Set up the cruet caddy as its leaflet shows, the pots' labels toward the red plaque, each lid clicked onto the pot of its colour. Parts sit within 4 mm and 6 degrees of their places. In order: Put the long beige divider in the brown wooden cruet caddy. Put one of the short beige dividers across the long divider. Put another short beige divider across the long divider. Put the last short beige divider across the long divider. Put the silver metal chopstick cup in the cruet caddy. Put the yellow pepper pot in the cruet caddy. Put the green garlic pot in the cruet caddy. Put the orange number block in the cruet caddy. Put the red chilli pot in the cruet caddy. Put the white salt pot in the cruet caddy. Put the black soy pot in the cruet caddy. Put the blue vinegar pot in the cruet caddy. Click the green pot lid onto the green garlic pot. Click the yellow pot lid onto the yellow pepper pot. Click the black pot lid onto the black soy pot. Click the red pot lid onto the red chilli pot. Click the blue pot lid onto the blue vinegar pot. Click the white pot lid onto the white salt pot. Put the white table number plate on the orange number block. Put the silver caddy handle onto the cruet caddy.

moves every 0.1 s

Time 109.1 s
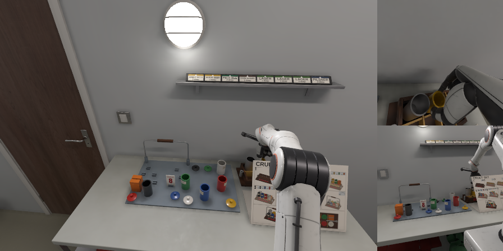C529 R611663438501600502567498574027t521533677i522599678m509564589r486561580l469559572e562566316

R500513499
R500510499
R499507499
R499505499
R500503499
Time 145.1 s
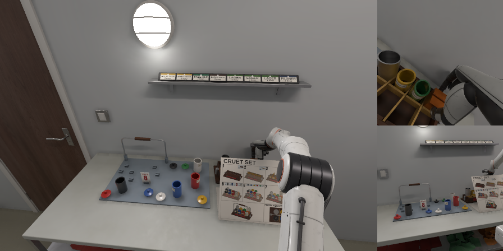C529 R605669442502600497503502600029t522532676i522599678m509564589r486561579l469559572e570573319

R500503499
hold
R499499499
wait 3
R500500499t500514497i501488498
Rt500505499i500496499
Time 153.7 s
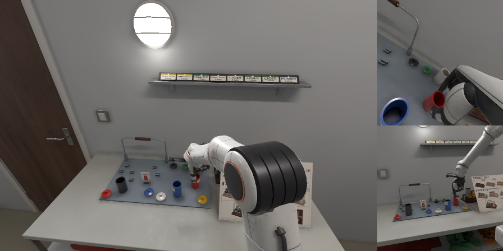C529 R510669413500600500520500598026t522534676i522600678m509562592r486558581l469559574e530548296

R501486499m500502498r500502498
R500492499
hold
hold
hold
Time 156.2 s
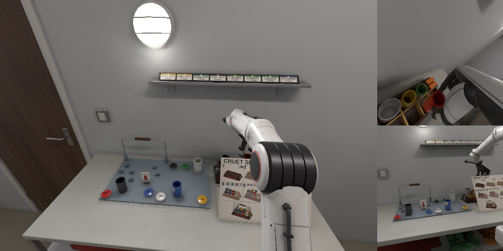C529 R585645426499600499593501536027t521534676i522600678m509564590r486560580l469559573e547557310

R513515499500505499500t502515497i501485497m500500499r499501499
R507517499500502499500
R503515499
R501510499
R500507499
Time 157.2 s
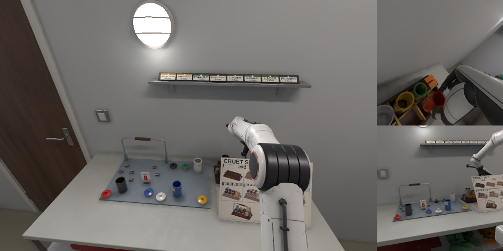C529 R589655426500600499595501530027t522534676i521600678m509564589r485560580l469559573e548560314

hold
hold
hold
R499499499
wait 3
R500502500501499500500
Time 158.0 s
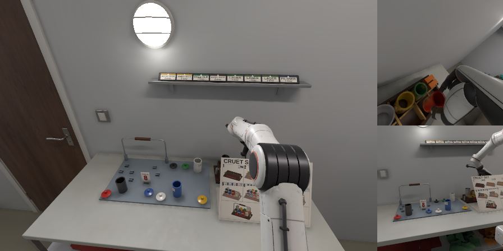C529 R589655427500600499595500531027t522534676i521600678m509564589r485560580l469559573e548560314

R499506501501499499500
R499508500
R499507499
R500507499
R500508499
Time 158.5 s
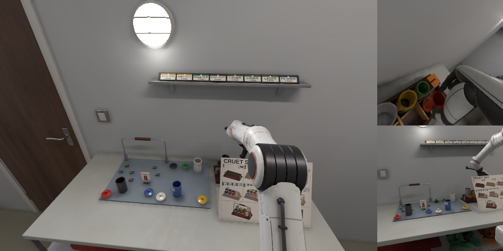C529 R588660427501600500595499531027t522534676i521600678m509564589r485560580l469559573e548561315

R500511499
R501513499
R501512499501500500500
R500510498
R500508498
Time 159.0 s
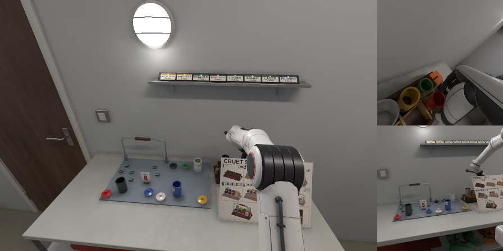C529 R588667427501600500595499531027t522534676i521600678m509564589r485560580l469559573e548563317

R500506499
R500503499
R500501499
hold
hold
R500501499t500511498i502489498
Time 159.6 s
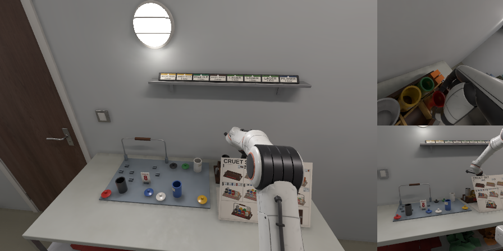C529 R588668427501600500595499531027t522534676i521600678m509564589r485560580l469559573e548564317

Rt500504499i501496499
Rt500499500i500501500
hold
Rt501498500i500501500
Rt501498500i500502500
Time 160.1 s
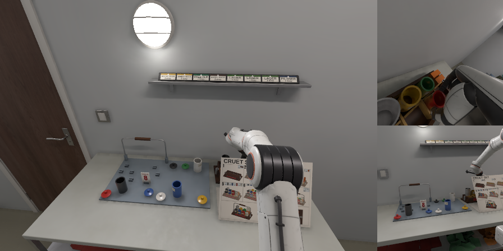C529 R588669427501600500595499531030t522531676i521602678m509564589r485560580l469559573e548564318

Rt500495500i500504500m500499503r500499502l500499502
Ri500505500m500499508r501496504l500500504
Ri500503500m500497511r500498508l500498504
Rm500498510r500499506l502496505
Rt500499500m500500508r500500504l501497505
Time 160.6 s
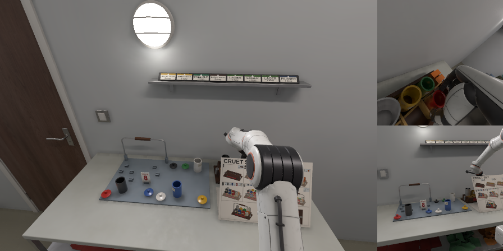C529 R588669427501600500595499531035t522527676i521607678m509561601r486558587l469555578e548564318

Rm500501505r500500503l501500503
R501497499r500500503l501500503
R500489499r500500503
R499480499m500500501r500500503l500500503
R495475500500498500500r500500503l500500502
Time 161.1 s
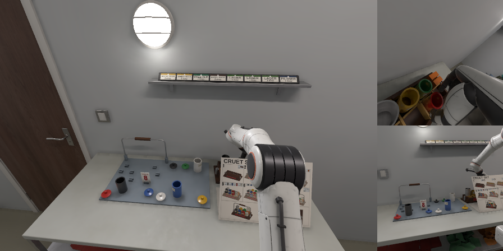C529 R588663427501600500595499532036t522527676i521607678m509562605r486557592l470555583e548563316

R490474502499495500500l500500502
R483477503499492500500
R477482504499489500500
R470486506500486500500
R465490508500484500500
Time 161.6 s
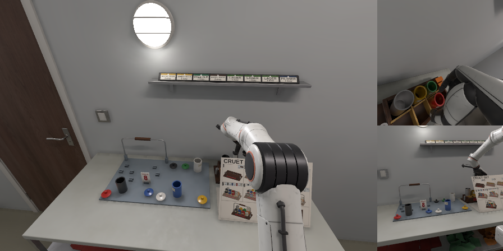C529 R576653430502600499587499550036t522527676i521607678m509562605r486557593l470555585e545558312

R463493508500482500500
R462495508499481500500
R461496508499481501500
R460497509500481501500
R460496508501482501500
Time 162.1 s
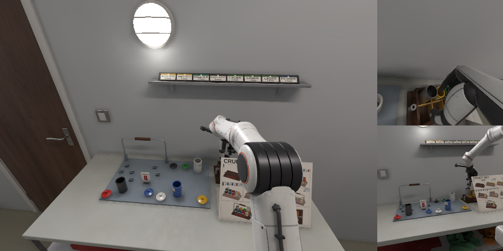C529 R554651435503600498564500577036t522527676i521607678m509562605r486557593l470555585e540556309

R461496508500482501500
R461496508500481501500
R462497508500481501500
R461497508500481500500
R461498509501482500500
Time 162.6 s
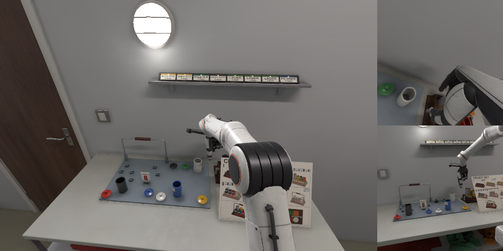C529 R532650440505600498532500595036t522527676i521607678m509562605r486557593l470555585e535556310

R462499509501482501500
R466502507500484501500
R471505506500486501500
R478508504501489501500
R485511503501492502500
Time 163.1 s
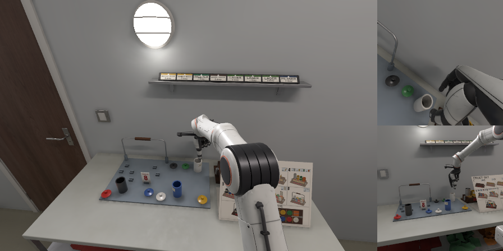C529 R516653444507600500507500600036t522527676i521607678m509562605r486557593l470555585e532560313

R491514501500495502500
R496514500
R500511499
R501507499
R501504499
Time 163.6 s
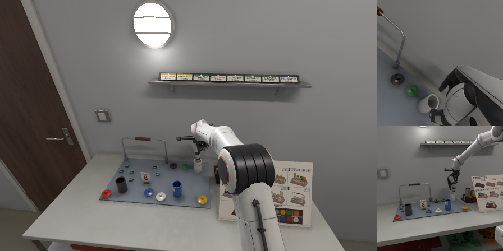C529 R514659445505600499504500600036t522527676i521607678m509562605r486557593l470555585e531562315

R501502499
hold
hold
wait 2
R500510499
R500521499
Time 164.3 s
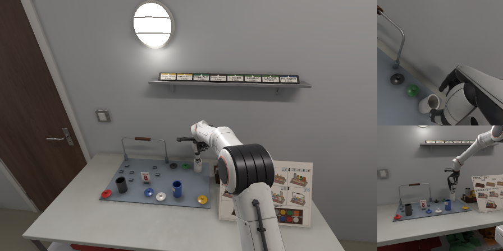C529 R514661445505600500504500600036t522527676i521607678m509562605r486557593l470555585e531562316

R500522499
R501515499
R501507498
hold
hold
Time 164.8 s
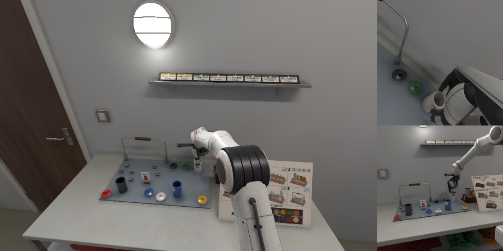C529 R514669445505600500504500600036t522527676i521607678m509562605r486557593l470555585e531565317

hold
Rt500502500i500498500
Rt500505500i500495500
hold
R501498499t500504500i500496500
Rt500503500i500496500
Rt500503500i500496500
Rt500499500i500499500
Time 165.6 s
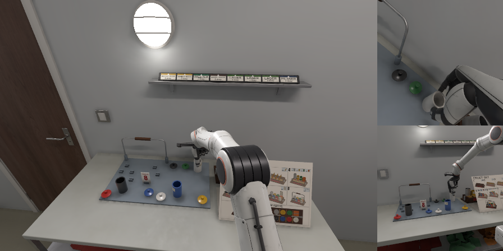C529 R514669445505600500504500600029t522531676i522602678m509562605r486557593l470555585e531565317

Rt500505499i501494499m500500499r500500499l501501499
Rt500511498i501488498m500499495r500500496l501501496
Rt501516497i502485497
Ri501486497m500500495r500500496l501501496
Rt501517497i501485497m500500495r500500496l501501496
Rt501516497r500500496
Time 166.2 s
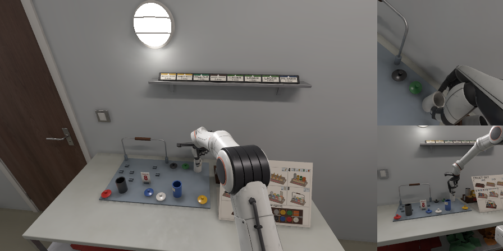C529 R514669445505600500504500600026t522533676i521600678m509561597r486557587l470557578e531565317

Rm500500496r500501496l500501497
Rm500500496r500501496l500501497
hold
R501497499m500501496r500501496l500501497
R501491499
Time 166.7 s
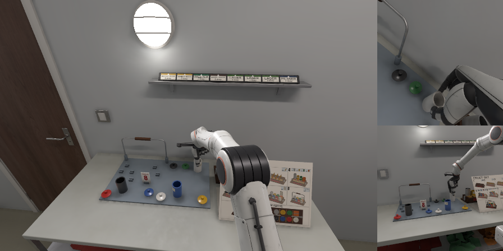C529 R514668444505600499504500600026t522534676i521600678m509562592r486559582l470559574e531565317

R500485499
R500488499m500502498r499502498l500501499
R501495499
R501499499
hold
